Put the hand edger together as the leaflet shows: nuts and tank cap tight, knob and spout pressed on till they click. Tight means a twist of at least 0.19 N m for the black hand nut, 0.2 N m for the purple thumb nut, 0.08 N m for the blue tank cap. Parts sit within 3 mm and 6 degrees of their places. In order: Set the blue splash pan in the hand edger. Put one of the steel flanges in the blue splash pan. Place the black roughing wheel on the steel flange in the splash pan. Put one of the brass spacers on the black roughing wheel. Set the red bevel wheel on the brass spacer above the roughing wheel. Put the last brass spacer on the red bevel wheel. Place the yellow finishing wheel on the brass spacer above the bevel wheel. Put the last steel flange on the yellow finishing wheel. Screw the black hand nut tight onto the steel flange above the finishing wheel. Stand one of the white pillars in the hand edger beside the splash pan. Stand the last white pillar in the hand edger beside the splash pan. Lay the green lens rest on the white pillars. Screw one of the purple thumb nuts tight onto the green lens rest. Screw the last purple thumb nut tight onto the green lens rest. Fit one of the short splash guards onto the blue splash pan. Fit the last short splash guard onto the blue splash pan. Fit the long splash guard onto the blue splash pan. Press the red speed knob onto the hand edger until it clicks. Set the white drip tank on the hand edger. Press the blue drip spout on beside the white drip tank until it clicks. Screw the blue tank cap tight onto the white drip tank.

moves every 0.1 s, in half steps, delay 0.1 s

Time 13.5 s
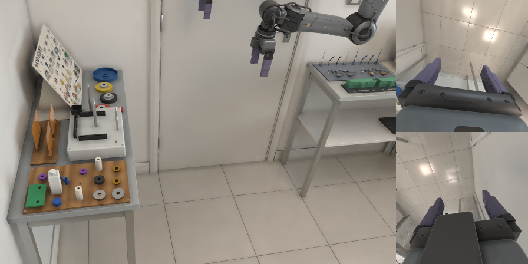C537 R521653674500600500476500597094e608611692 L574662566500600500524500403094e662621583

hold
L498500501
L489498501497506504500
L477496503494512505500
L463492506491518509500
L446488508489526513500
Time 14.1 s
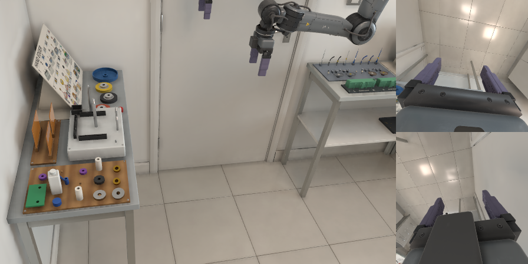C537 R521653674500600500476500597094e608611692 L571661566498600498519498402094e661620581

L434488512483536516500
L425486517480542517500
L422488519478548518500
L419490522475554517500
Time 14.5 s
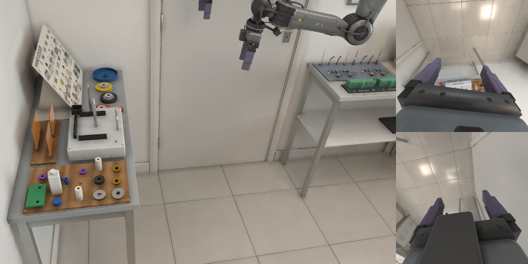C537 R521653674500600500476500597094e608611692 L557659569485598488494487401094e655618575

L422494523473558517500
L425500521470562516500
L433508515468566512500
L444518505466568509500
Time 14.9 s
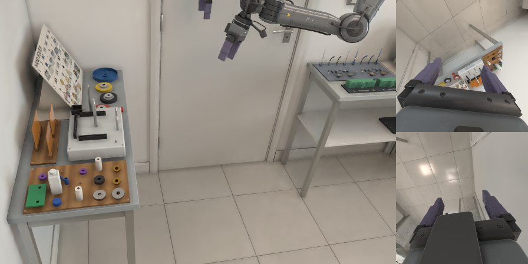C537 R521653674500600500476500597094e608611692 L540658574465591478456464418094e646613563

L458530488464568505500
L473542469465566498500
L486550447464562492500e474450437
L500554423464558487500e474442433
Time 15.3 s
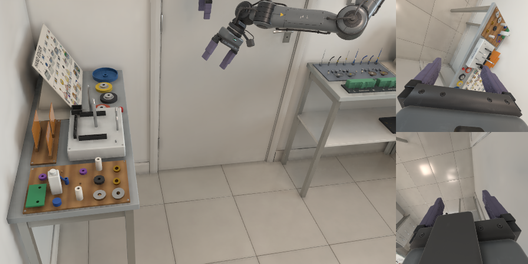C537 R521653674500600500476500597094e608611692 L530664571451584476425445462094e638604549

L514554393467552484500e482440435
L529552374470546477500e488442439
L540544357473540474500e493442443
L550534345474534473500e499442446
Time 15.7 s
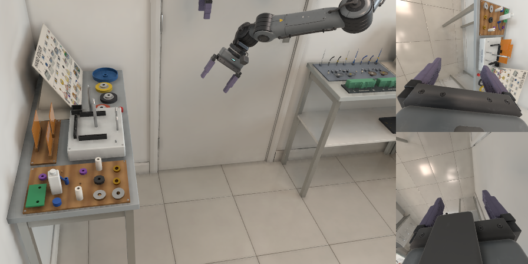C537 R521653674500600500476500597094e608611692 L533676549452584474413452510094e634591535

L560522340477528474500e504444451
L567512343482520474500e506448456
L570502350484516474500e506454461
L570494362487512475500e509458466
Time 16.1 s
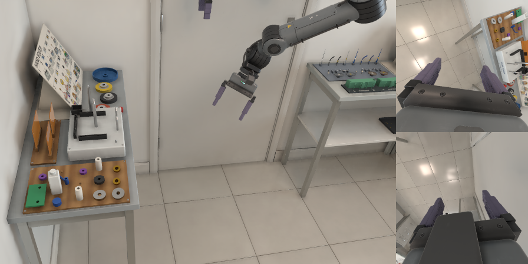C537 R521653673500600500476500597094e608611692 L546682514463587468410475536094e634578524

L568488376489506479500e510464472
L561486396491504482500e509470477
L553486416494504485500e509476482
L542488437496502488500e507482487
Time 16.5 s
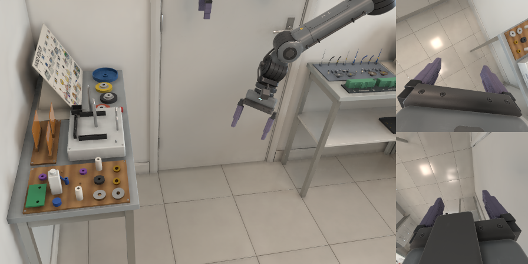C537 R521653673500600500476500597094e608611692 L561679486475589463410493543094e637570517

L528492458496500493500
L515496481
L504498495499500498500
hold
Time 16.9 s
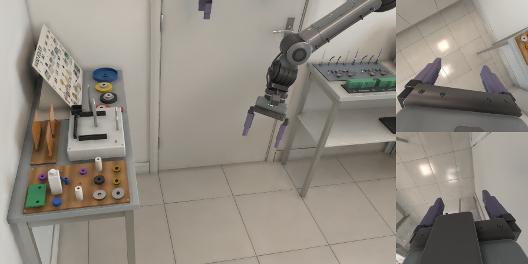C537 R521653674500600500476500597094e608611692 L567678476480590461410500544094e638567515

hold
hold
R516514505 L498500501500500500460
R535534511 L498500501500500500460
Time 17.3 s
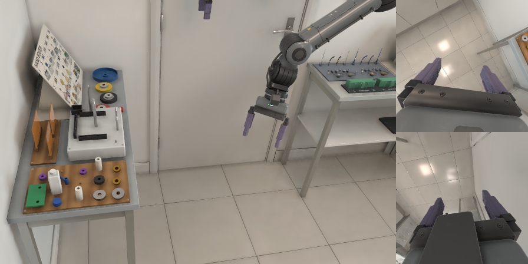C537 R521653674500600500476500597094e608611692 L567677476481590460410500544094e638567515

R558556517500498500500 L503500501500500500460
R575570522500496500500 L500500500500500500460
R585580525500496500500 L500500500500500500469
R586582527
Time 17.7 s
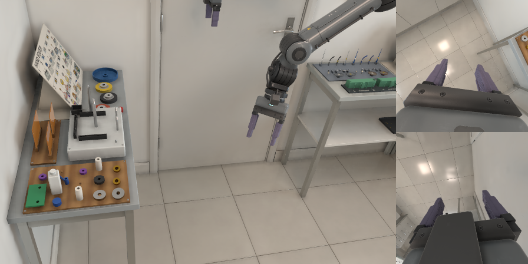C537 R533664677500600500475500597094e621617695 L567677476481590460410500544059e638567515

R588582526500498500500
R587582524500496500500
R585582525500496500500
R586580527
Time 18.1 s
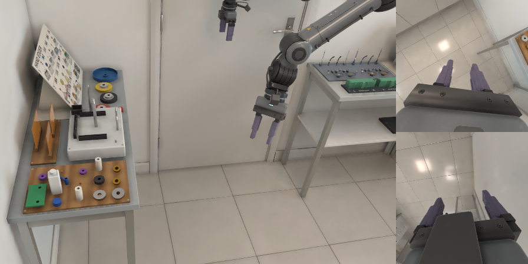C537 R553682683500600500472500596094e640621702 L567677476481590461410500544042e638567515

R586580527500498500500
R585582525500496500500
R587582524500496500500
R587580524
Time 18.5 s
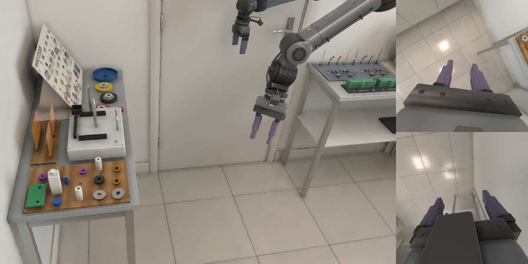C537 R572701689500600500470500595094e655621711 L567677476481590461410500544042e638567515

R586582527500496500500
R585582525
R587580524498498501500
R588580526498496501500
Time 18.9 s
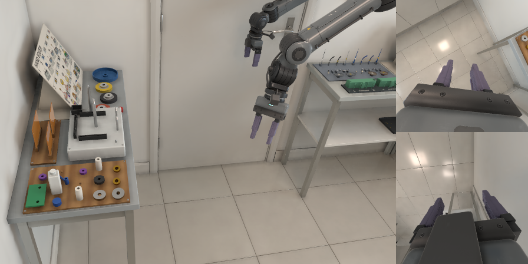C537 R591719694500600501468500595094e665619720 L567677476481590461410500544042e638567515

R585578525500496500500
R578574524
R562558519500498500500
R543538513
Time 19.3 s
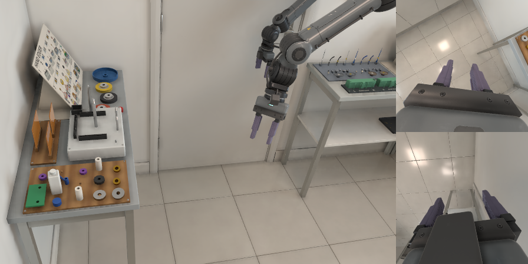C537 R610737700500600500466500594094e669617723 L567677476481590461410500544042e638567515

R519518506
hold
R499500498
hold
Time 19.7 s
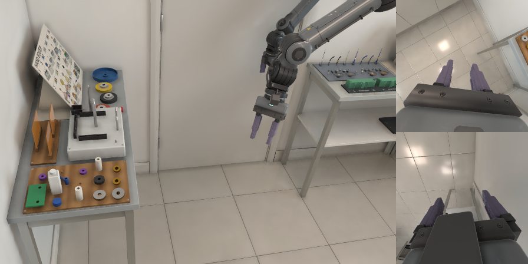C537 R616742702500600500465500594094e669617723 L567677476481590460410500544042e638567515

hold
B501502496
B503505490
L499500498 B506508482
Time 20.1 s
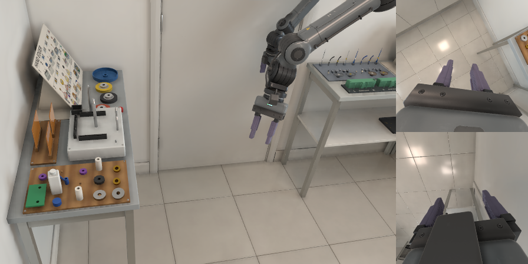C537 R616742702500600500466500594094e669617723 L566678477480590461411500545042e637567515

B508511475
B510514468
B513517461
B515520454
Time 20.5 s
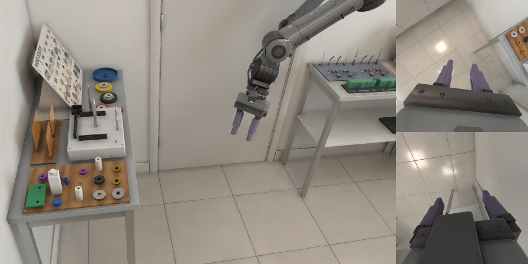C537 R619742700500600500474500597094e673617717 L549678480477590463415500553042e626568513

B517522449
B519524444
R500500500 B521526438
B522528433
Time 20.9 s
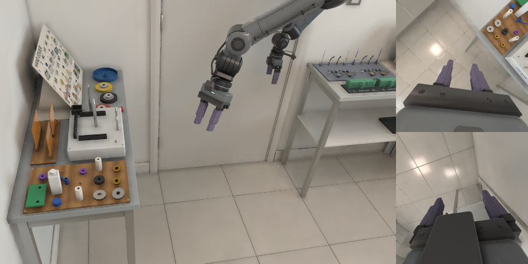C537 R623742697500600500490500600094e679617706 L518678491471590467425500566042e600568511

B523530430
B525532426
B526533423
B527533421
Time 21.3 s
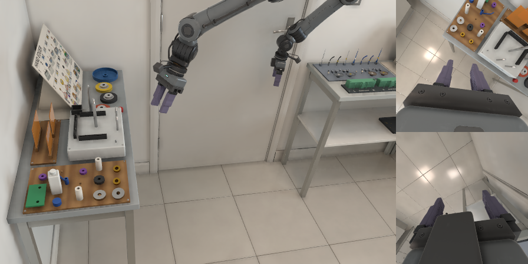C537 R627742691500600500513500599094e684617688 L479678514465590474441500581042e565568515

B527534420
B528534419
B528534419
B528534419
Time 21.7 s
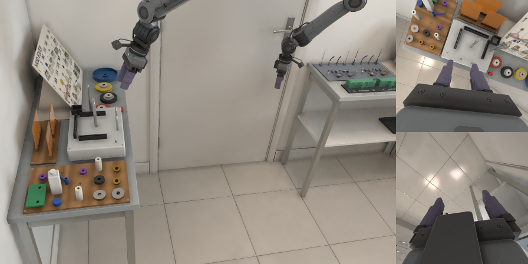C537 R631742684500600500537500593094e685617667 L443678550459590484463500593042e527568529

B527534420
B526533422
B525532424
B525531427
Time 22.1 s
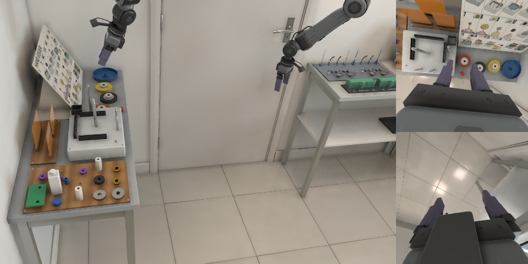C537 R632742676500600500559500581094e681617646 L418678592456590494487500599042e493568552

B524529431
B522528435
B520526440
B518523446
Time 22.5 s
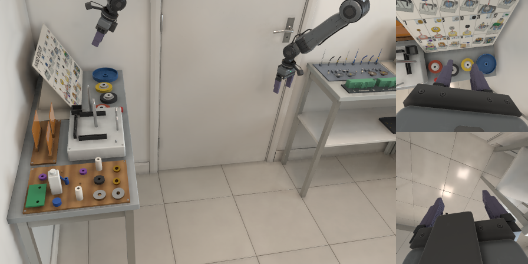C537 R632742670500600500575500567094e673617630 L405678633456590504509500600042e469568578

B516521451
B513518457
B511516464
B509513471
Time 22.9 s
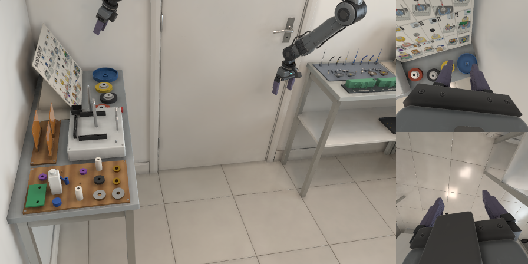C537 R631742665500600500583500555094e665617619 L401677662457590510523500597042e456568600

B507510478
B505507484
B503503492
hold
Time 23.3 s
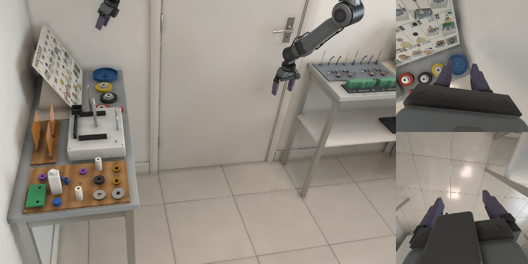C537 R630742663500600500587500550094e661617614 L400677674458590513529500596042e451568610

hold
hold
hold
hold
L500486500
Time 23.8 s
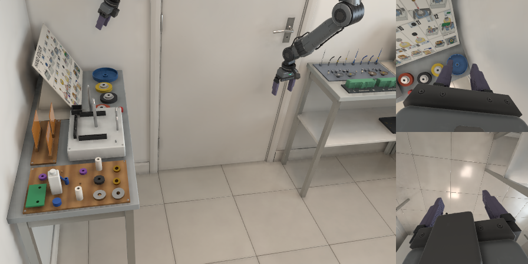C537 R631742663500600500587500550094e661617614 L400678674458590513529500596042e451568611

L499474498
L498480496
L500498491
L502514490
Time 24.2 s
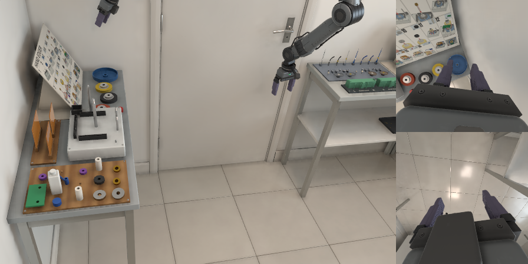C537 R630742663500600500587500550094e661617614 L400674674458590513529500596042e449565609

L499522489
L499516494
L500506500
L501500502
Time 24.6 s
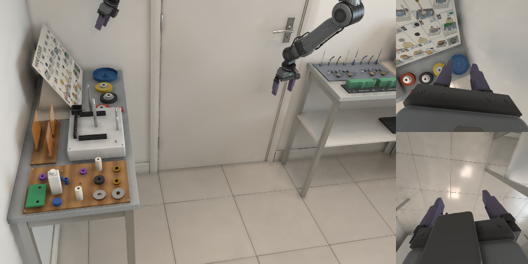C537 R631742663500600500587500550094e661617614 L400677672458590512529500596042e450567609

hold
hold
R500506500 L500504500
R500514500e500514500 L500514500e500514500
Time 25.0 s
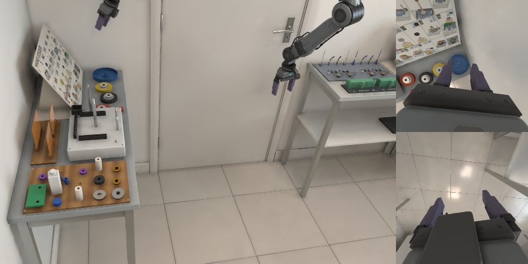C537 R631742663500600500587500550094e661617614 L400677672458590513529500596042e450567609

R500524500e503528496 L500526500e500526500
R502532499e503536496 L500534500e497534499
R500542500e498540501 L500540500e501540502
R498550501e495544507 L500548500e505546504
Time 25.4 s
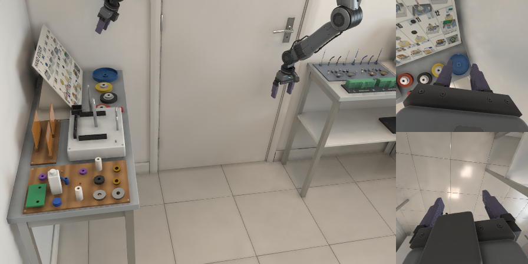C537 R631747663500600500587500550094e661622614 L400683672458590513529500596042e450572609

R498550501e495544507 L500552500e505548504
R502544499e498542501 L500544500e501544502
R502540499e502540499 L499540498e499540498
R500538500e502540499 L499540498e499540498
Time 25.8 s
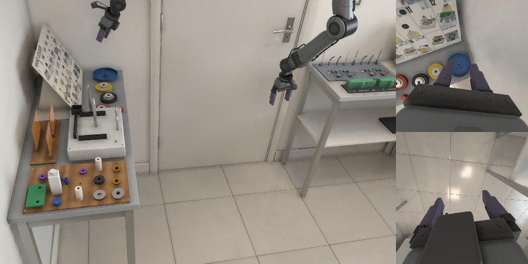C537 R631758663500600500587500550094e660632615 L400693672458590513529500596042e450582610

R500540500e500540500 L500542500e500542500
R502542499e498540501 L500542500e501542502
R500540500e500540500 L500538500e500538500
R498540501e500540500 L500538500e500540500
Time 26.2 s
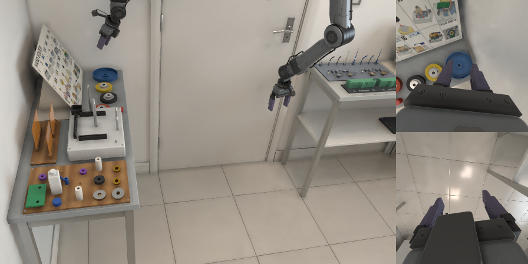C537 R631767663500600500587500550094e660641616 L400703672458590513529500596042e451592610

R500538500e502540499 L500538500e499540498
R500538500e502540499 L500540500e500540500
R502540499e500540500 L500540500e500540500
R500538500e501538497 L500538500e499538498
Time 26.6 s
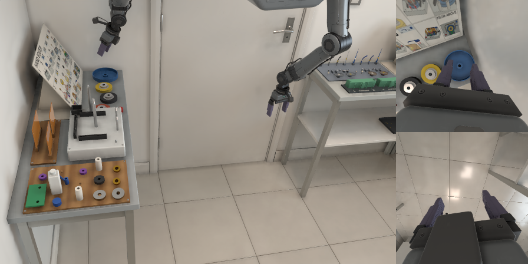C537 R631776663500600500587500550094e660650615 L400711672458590513529500596042e450600609

R500540500e500540500 L500540500e500540500
R499540498e500540500 L500540500e500540500
R500538500e500540500 L500540500e500540500
R500538500e502538499 L500538500e499538498
